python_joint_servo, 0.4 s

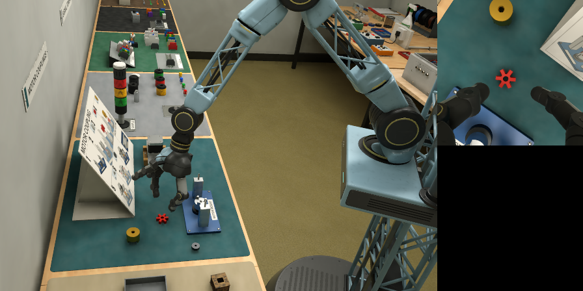R joints -8 43 11 110 15 17 32, 689 250 82, 13 25 -96, 86 -50 -1, 57, tips 0 -41 176, 30 124 157, 0 40 178, -30 124 157. Torso joints 535. Camera 351 1155 930, 17 -82 -55, -96 -27 10
arm.servo_j([-0.144, 0.744, 0.192, 1.923, 0.261, 0.295, 0.559])
arm.gripper.move(0.057)
arm.move_thumb(0.000, -0.041, 0.176)
arm.move_index(0.030, 0.124, 0.157)
arm.move_middle(0.000, 0.040, 0.178)
arm.move_ring(-0.030, 0.124, 0.157)
torso.move(0.535)

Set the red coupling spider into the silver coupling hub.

arm.servo_j([-0.134, 0.801, 0.219, 1.929, 0.290, 0.197, 0.564])
arm.gripper.move(0.058)
arm.move_index(0.030, 0.125, 0.157)
arm.move_middle(0.000, 0.040, 0.177)
arm.move_ring(-0.030, 0.124, 0.158)
